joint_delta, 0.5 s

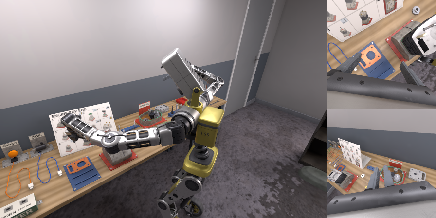R joints 67 100 -32 128 -85 64 24, 405 -347 449, 80 17 -57, 20 -98 -1, 14. L joints 78 39 -62 46 -93 91 -67, 598 331 203, 10 -32 -94, -95 -31 0, 110. Torso joints 413. Base. Camera -201 860 893, 39 -79 -47, -88 -47 4

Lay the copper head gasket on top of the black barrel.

R500501498501500498500500 L259618614671523157784500 B500500500
